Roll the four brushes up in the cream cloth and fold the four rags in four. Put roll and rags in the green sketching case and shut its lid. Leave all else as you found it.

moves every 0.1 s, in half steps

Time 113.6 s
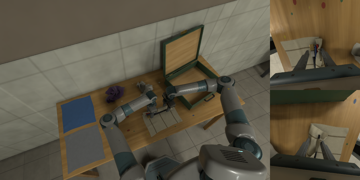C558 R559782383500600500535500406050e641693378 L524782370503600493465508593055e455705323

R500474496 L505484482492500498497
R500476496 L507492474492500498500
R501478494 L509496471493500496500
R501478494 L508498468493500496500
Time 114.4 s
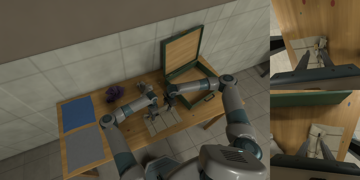C558 R560776382500600500535500406050e642689378 L527781362506599484466517592048e455706323

R503486486500500500497 L510504469
R505488482e502488501 L509506471498500499500
R507490479e500492500 L508508473500500500497
R507492479 L508508473
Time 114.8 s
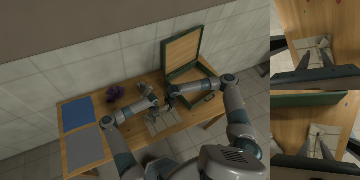C558 R560774380500600500535500406047e643687378 L529782357506598484466518592045e454707322

R507492474500500500495 L508506473502500501497
R509494471 L508500473504500502500
R512496466 L507490474508500502500e491488500
R511498463 L506482476511500504500e491488500
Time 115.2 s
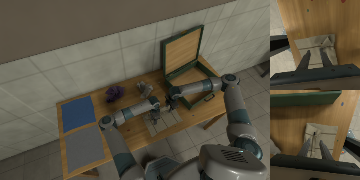C558 R562773375499600500535500406042e645687378 L530782353505599486466515593042e453707321

R511498463 L505478478511500504500e493486501
R508498473 L504482484510500503500e496492500
R505498482498500499497 L503490490506500501497e497494501
R502498492498500499497 L501496494502500501497
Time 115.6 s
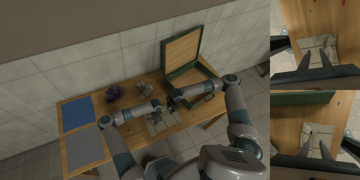C558 R564773371500600500535500406039e646688377 L531780351504600492465509593039e452705321

hold
hold
L499498497
R499498497
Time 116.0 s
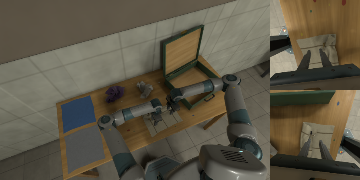C558 R564773371500600499535499406039e646688377 L531780351503600491465509593039e452705321

hold
hold
R509504487 L501500487502498501500
R520510477501500498494 L500502475504496500495
R534516464 L502504460506494501500
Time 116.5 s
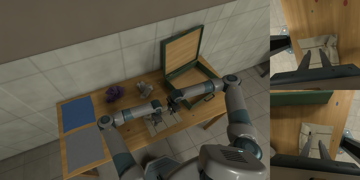C558 R566774369500600500535500406033e648688377 L531780349503600493464508593034e452706321

R540520456500502500496 L503506454508494502500
R544522453 L503508449507494504495
R545522452500500500496 L504508447507492504500
R545522452 L504508447505492503496
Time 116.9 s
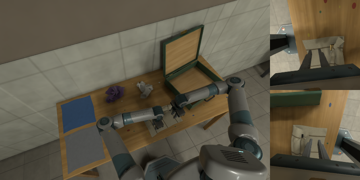C558 R573778362500600500535500406025e654691375 L532781341501600497460503592025e450708319

R544524453e531512485 L503508449505492503495
R535528462500500500500 L500514459504494502500
R526532473 L500518470504496502500
R514534483 L501524482
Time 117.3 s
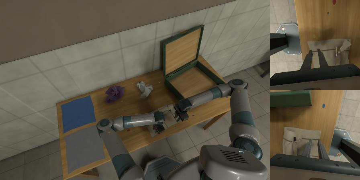C558 R579783357500600500535500406025e659693372 L532784335500600500457500590024e450711318

R508532490 L501524489
R503526495 L501522494
R502520496 L499518497
R499514497 L499512497
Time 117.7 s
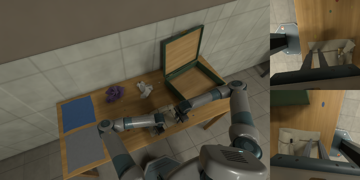C558 R579788356500600500535500406025e659696371 L533788334500600500457500590024e450713317

R499510497 L499508497
hold
R499502497
R499502497500500500497
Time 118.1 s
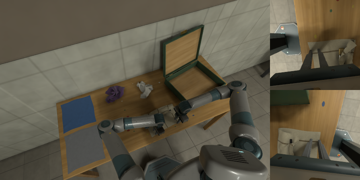C558 R579789356500600500535500406023e659697371 L533788334500600500457500590024e450714317

hold
hold
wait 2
R499502497500500500497 L498500499500500500496
R499502497500500500496
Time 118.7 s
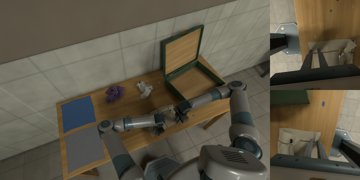C558 R579789356500600500535500406019e659697371 L533788334500600500457500590020e450714317

hold
hold
R499502497500500500497 L499500497500500500496
R499502497500500500508
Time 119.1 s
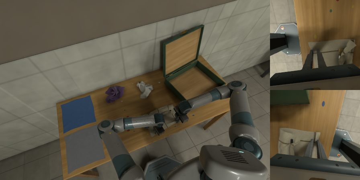C558 R579789356500600500535500406016e659697371 L533788334500600500457500590016e450714317

R499502497500500500497 L499500497500500500496
hold
hold
hold
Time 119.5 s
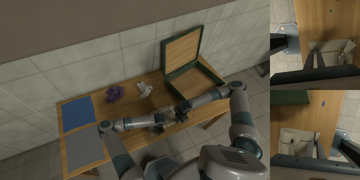C558 R579789356500600500535500406013e659697371 L533788334500600499457501590013e450714317

R499502497500500500495 L500500500500500500495
hold
R500502500500500500497 L500500500500500500497
hold
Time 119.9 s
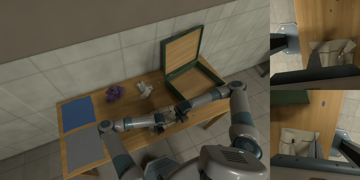C558 R579789356500600499535500406002e659697371 L533788334500600499457501590000e450714317

L499500497
hold
R499502497501500498497
R499502497503500499504
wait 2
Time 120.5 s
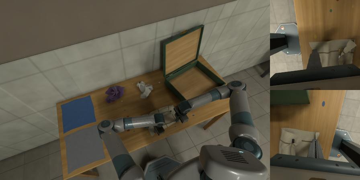C558 R579789356500600500535500406002e659697371 L533788334500600499457501590000e450714317

hold
hold
hold
hold
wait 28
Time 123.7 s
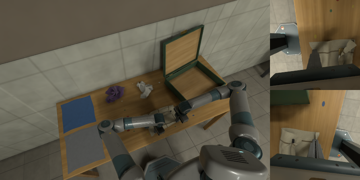C558 R579789356500600500535500406002e659697371 L533788334500600499457501590000e450714317

hold
hold
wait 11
L498496499
L497492501500500500507
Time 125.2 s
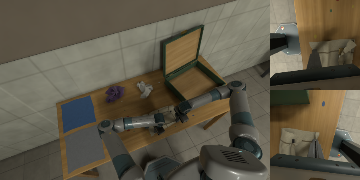C558 R579789356500600500535500406002e659697371 L533788334500600499457501590000e450714317

L498488504
L497486505501500498521
L495488509
L493492512500500500513
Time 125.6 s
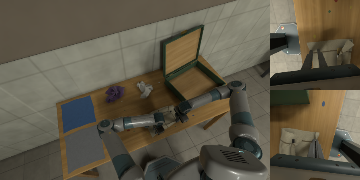C558 R579789356500600500535500406002e659697371 L532787335501600500457501590021e450713317

L492498514
L495502513
L497506510
L498510504
